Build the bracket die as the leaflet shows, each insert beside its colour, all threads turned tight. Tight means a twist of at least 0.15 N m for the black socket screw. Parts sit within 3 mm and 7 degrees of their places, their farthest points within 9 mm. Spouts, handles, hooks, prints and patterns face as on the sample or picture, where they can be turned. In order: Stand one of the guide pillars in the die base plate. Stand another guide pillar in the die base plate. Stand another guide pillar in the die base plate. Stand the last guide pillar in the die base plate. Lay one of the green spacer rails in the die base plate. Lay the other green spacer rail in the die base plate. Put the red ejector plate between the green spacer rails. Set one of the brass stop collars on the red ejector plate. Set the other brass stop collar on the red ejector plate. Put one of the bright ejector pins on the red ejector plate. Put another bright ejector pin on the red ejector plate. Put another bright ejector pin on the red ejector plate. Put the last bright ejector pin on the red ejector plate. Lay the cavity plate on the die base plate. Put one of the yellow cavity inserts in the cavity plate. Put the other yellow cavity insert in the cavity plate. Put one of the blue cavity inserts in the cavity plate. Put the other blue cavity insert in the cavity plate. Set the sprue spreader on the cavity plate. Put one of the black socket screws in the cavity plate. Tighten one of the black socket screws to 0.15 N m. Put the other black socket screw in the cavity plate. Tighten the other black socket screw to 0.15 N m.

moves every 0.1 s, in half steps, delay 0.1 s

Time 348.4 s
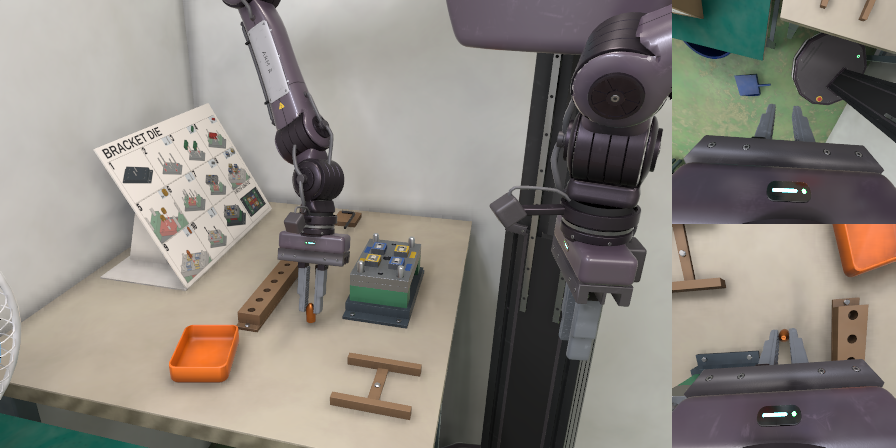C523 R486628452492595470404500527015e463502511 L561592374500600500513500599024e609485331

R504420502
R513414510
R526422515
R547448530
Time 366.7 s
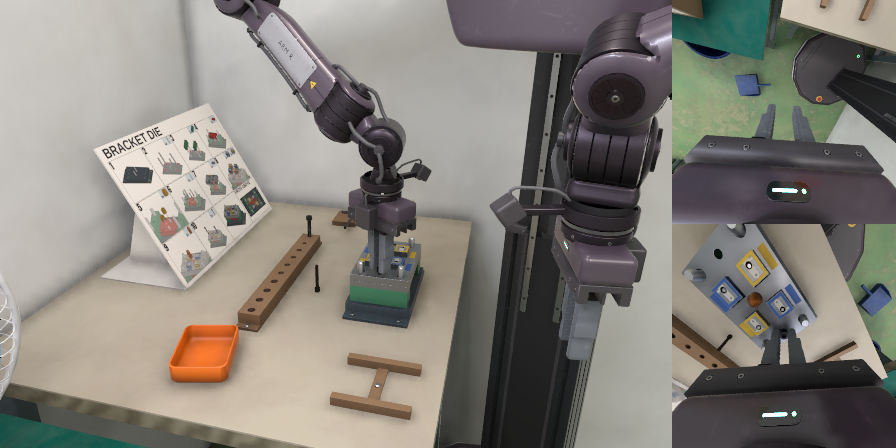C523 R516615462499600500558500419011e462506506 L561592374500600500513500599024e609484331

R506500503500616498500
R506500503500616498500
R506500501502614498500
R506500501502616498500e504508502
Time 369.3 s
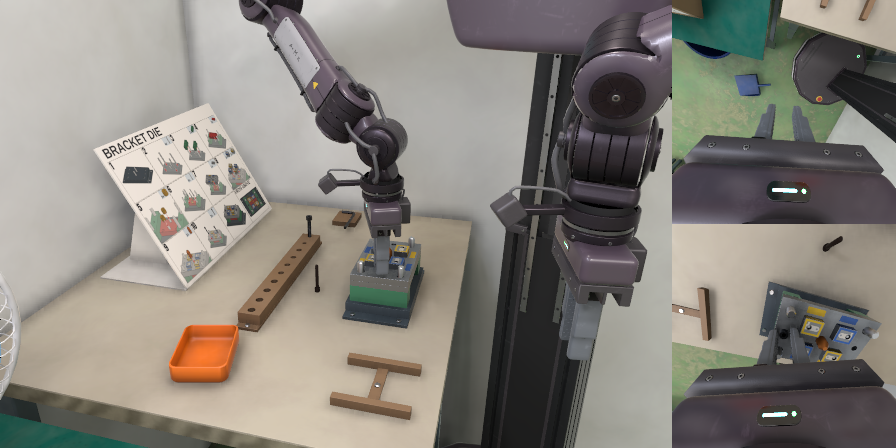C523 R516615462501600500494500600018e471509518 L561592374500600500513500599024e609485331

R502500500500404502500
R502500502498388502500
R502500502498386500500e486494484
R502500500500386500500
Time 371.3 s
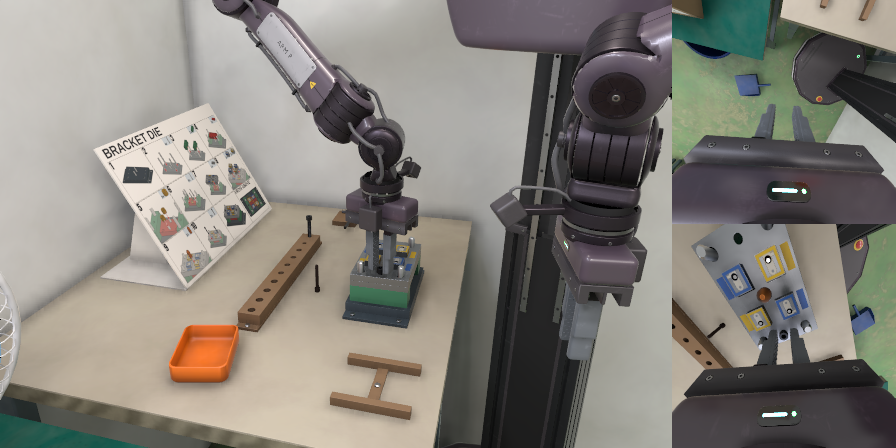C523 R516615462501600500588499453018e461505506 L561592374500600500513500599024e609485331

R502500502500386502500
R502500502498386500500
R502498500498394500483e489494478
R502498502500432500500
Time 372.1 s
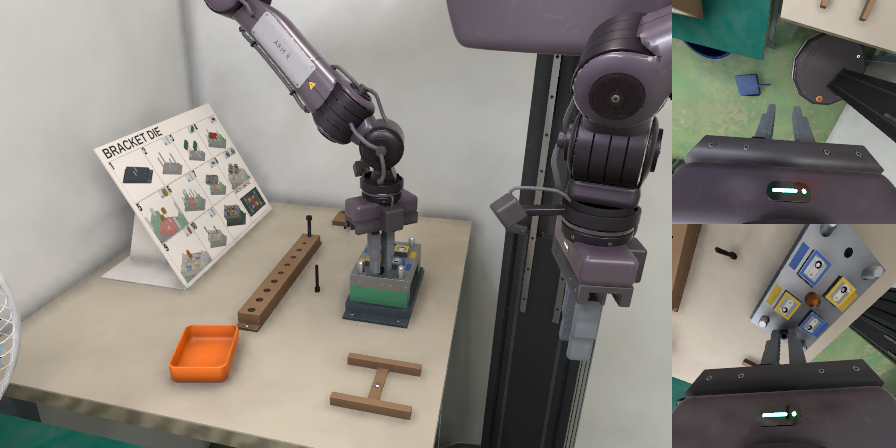C523 R516615462500600500594500533011e459505501 L561592374500600500513500599024e609485331

R504500502502614500500
R504500502502614500500
R504500502500614500500
R504500502500614500500
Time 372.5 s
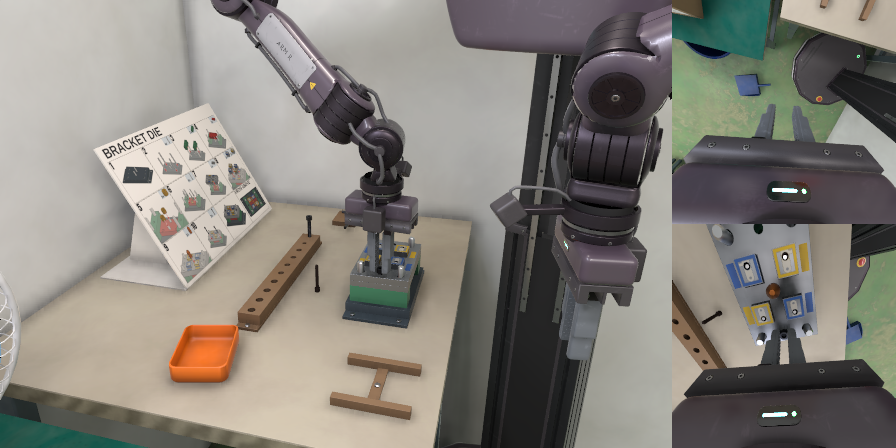C523 R516615462500600500587500450011e461506505 L561592374500600500513500599024e609485331

R506500503500614498500
R506500503500614498500
R506500503502614500500e505506507
R506500503502614500500
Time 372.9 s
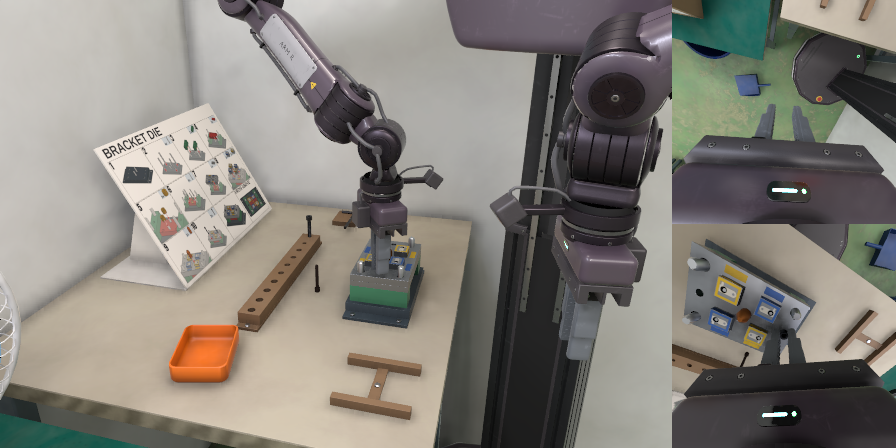C523 R516615462500600499518499402011e463506509 L561592374500600500513500599024e609485331

R506500501500614498500
R506500501500614498500
R506500501500614500500
R504500501500614500500e505504505
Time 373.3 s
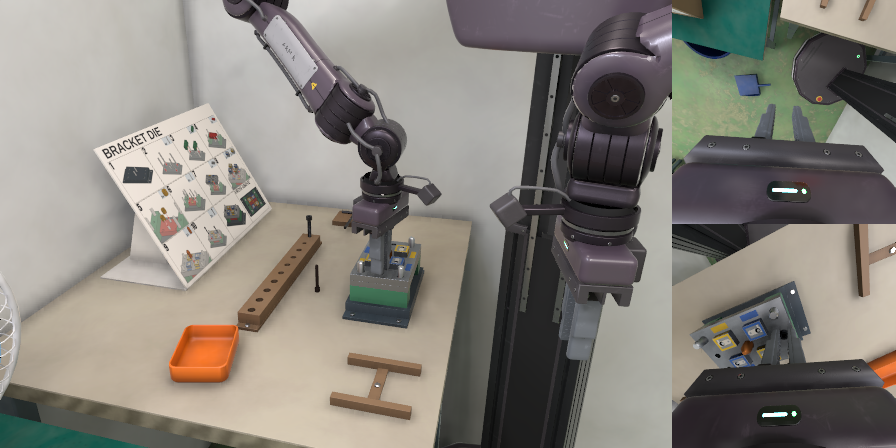C523 R516615462499600500437499422011e465507511 L561592374500600500513500599024e609485331

R504500501500614498500
R504500501500614498500
R504500501500614500500
R504500501500612500500
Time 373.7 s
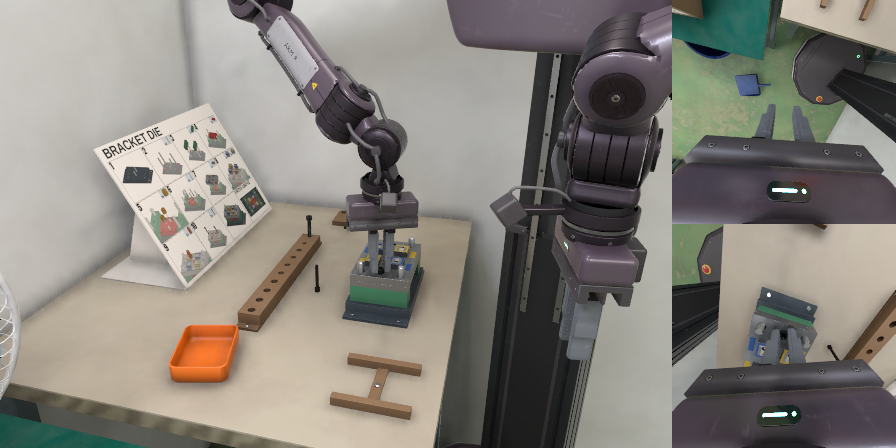C523 R516615462499600500400499498011e467508513 L561592374500600500513500599024e609485331

R504500501500612498500
R504500501500614498500
R504500501500614500500
R504500501500614500500e505504505
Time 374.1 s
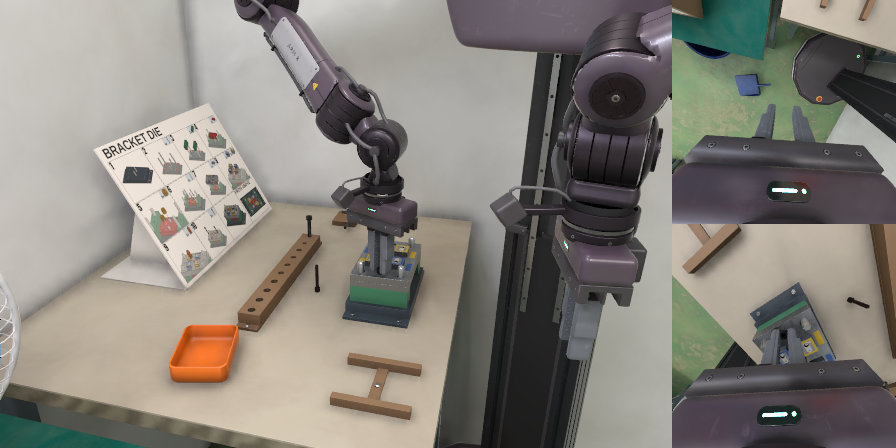C523 R516615462500600500434500575011e469508516 L561592374500600500513500599024e609485331

R504500501500604500510
R504500501500566500507
R502500500500526500500
hold
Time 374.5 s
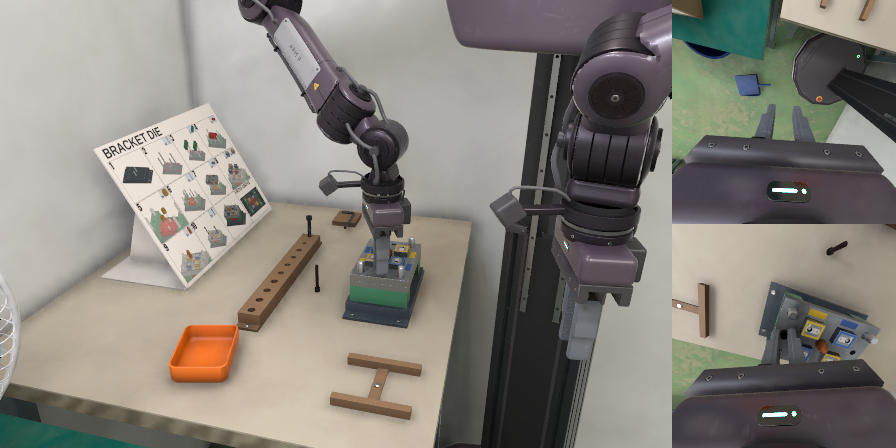C523 R516616462500600500490500599011e470509517 L561592374500600500513500599024e609485331

hold
R502498502500500500500
hold
hold
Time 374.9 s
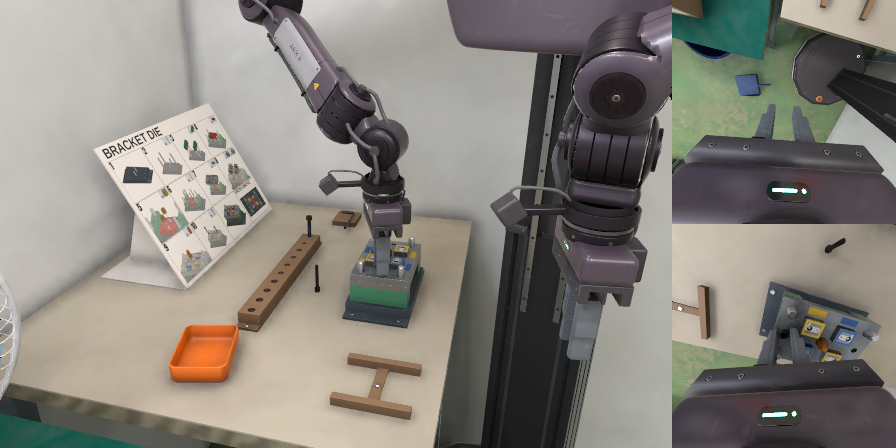C523 R516615462500600500491500600018e470509517 L561592374500600500513500599024e609485331

hold
R502500500
R502500500500492500500
R502500500500452500500
R502500502500410500500
R502500502500390500500
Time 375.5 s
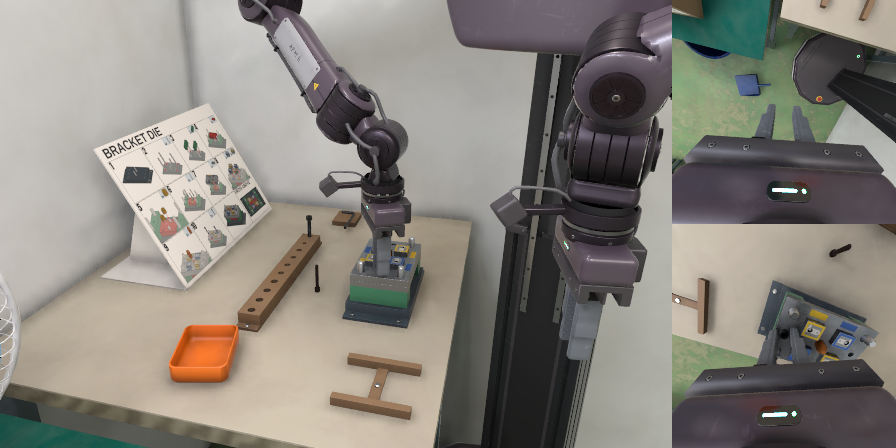C523 R516615462500600500475500597018e470509517 L561592374500600500513500599024e609485331

R502500502500386500500
R502498500500386500500
R502498500498388500500
R502500502498388500500e488494484
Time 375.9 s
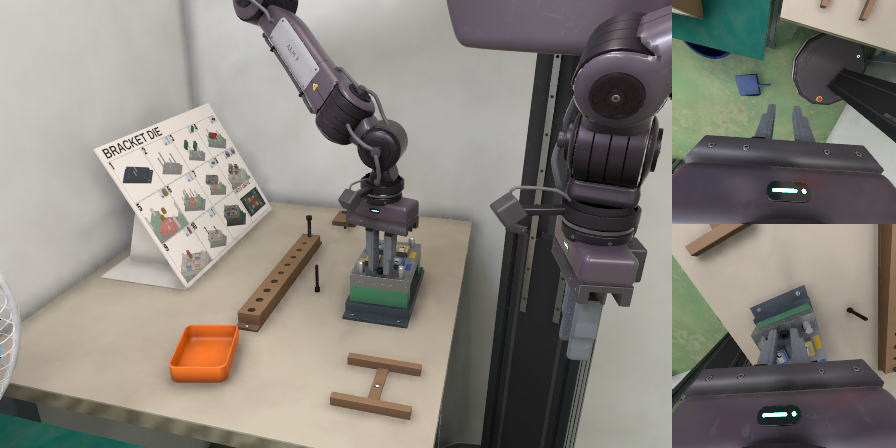C523 R516615462500600501411500545018e468509515 L561592374500600500513500599024e609485331

R502500502500386500500
R502500500500386502500
R504500501498388500500
R502498502498386500500
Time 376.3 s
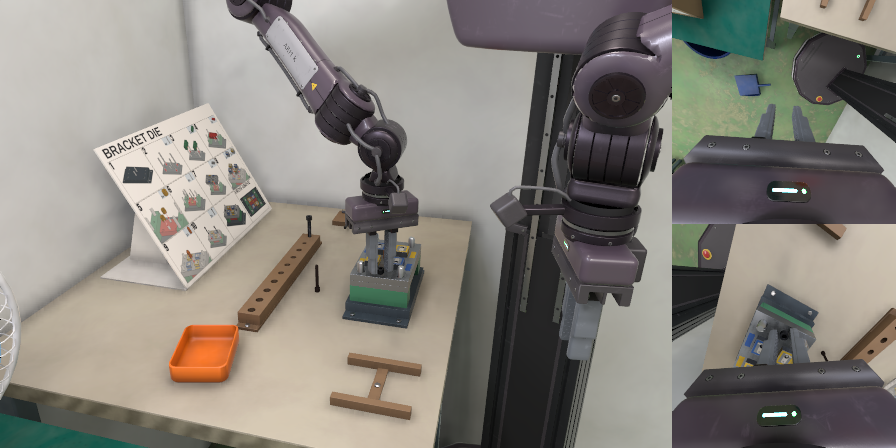C523 R516616462500600500408500461018e466508512 L561592374500600500513500599024e609485331

R502498502500386500500
R504500501500386500500
R502500500498388500500
R502500502498388500500e488494484
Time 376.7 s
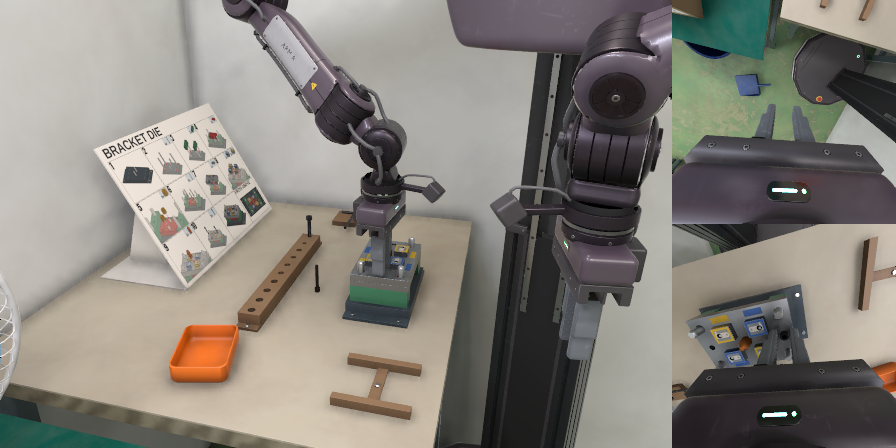C523 R516615462500600500470500405018e464507510 L561592374500600500513500599024e609485331

R502498502498386502500
R502498500498386502500
R502500502500386500500
R502500500500388500500
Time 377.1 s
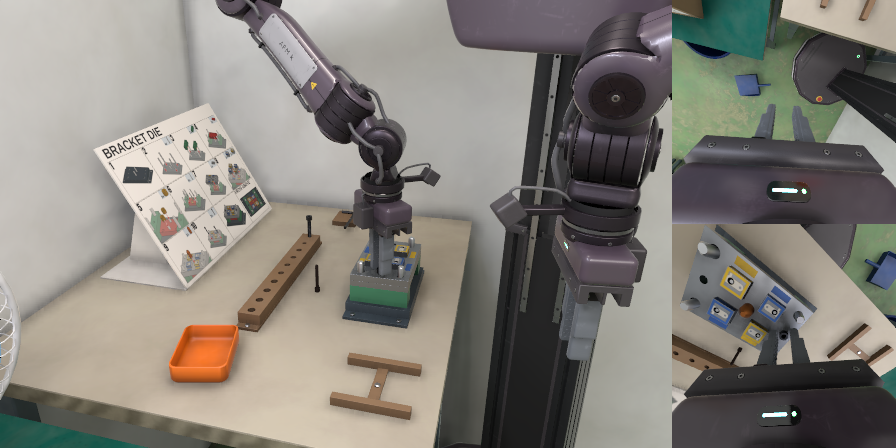C523 R516615462500600499553499415018e462506507 L561592374500600500513500599024e609485331

R502500502500388500500
R502500502500386500500e488496480
R502498500498386500500
R502498500498386500500
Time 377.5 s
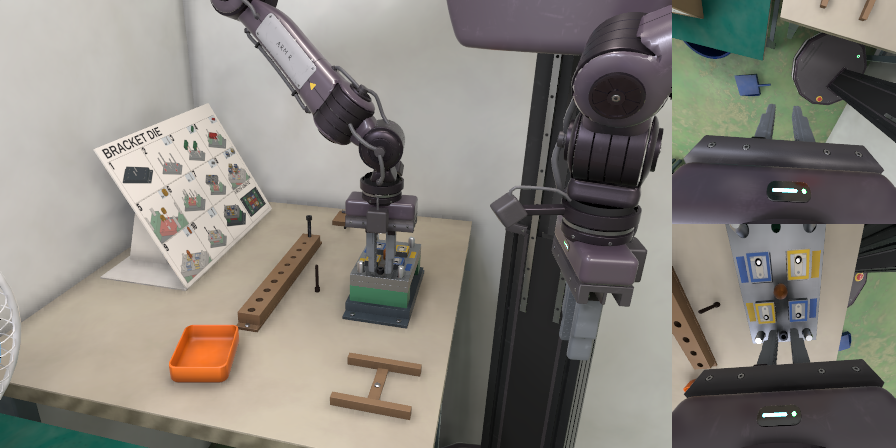C523 R516616462500600500599500485018e461505504 L561592374500600500513500599024e609485331

R504500502500394500483
R502500502500432500500
R502500500500480500500
R502500500500540500500
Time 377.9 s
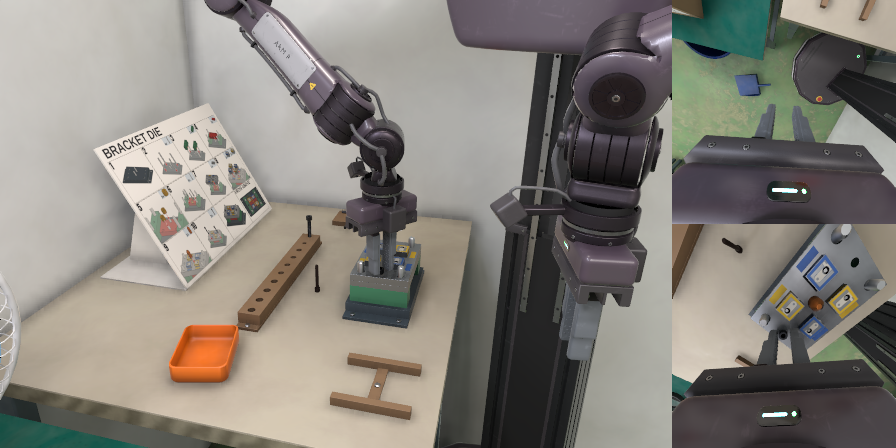C523 R516616462501600500584499555018e459505501 L561592374500600500513500599024e609485331

R502498500500590500500
R503498504500610500500
R504500502500614502500e506504513
R504500502502614500500
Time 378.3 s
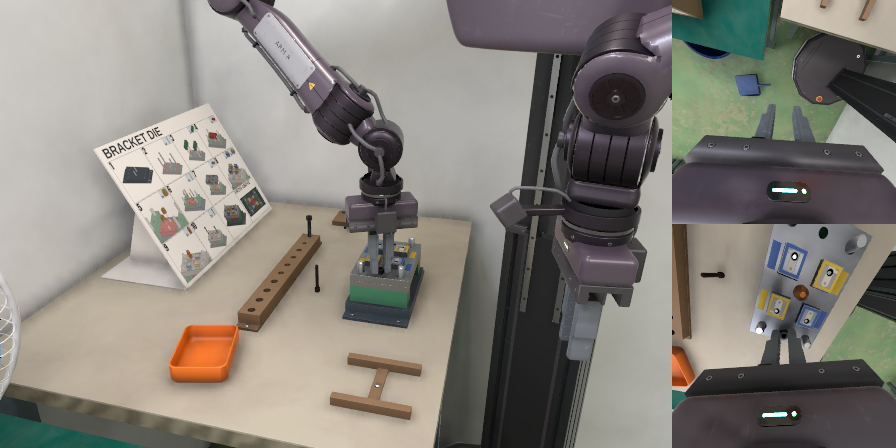C523 R516616462501600500600499504011e460505504 L561592374500600500513500599024e609485331

R504500502502614500500
R506500503500614500500
R506500503500614500500
R506500503500614500500
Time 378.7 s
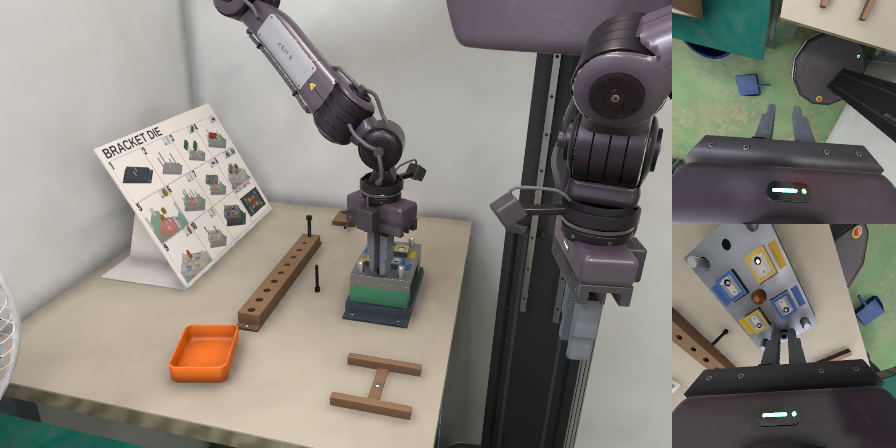C523 R516616462500600500567500426011e462506507 L561592374500600500513500599024e609485331

R506500503500614498500e507504507
R506500503500614498500
R506500501500614498500
R506500501502614498500
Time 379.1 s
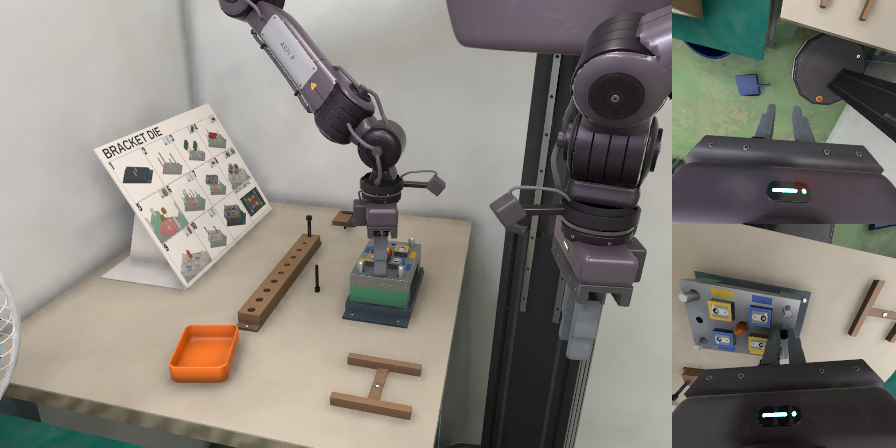C523 R516616462500600499486499401011e464507509 L561592374500600500513500599024e609485331

R506500501502614498500
R506500501500614500500
R506500501500614500500
R504500501500614500500e505504505
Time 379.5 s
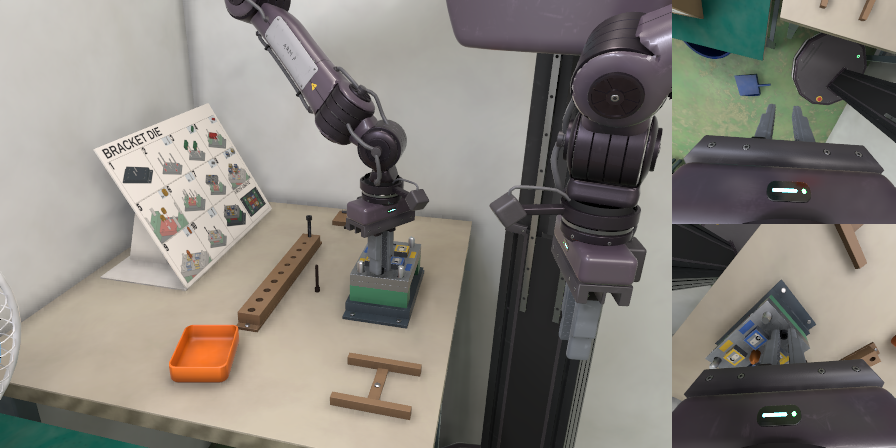C523 R516616462499600500415500447011e466508512 L561592374500600500513500599024e609485331

R504500501500614500500
R504500501500614500500
R504500501500614498500
R504500501500614498500
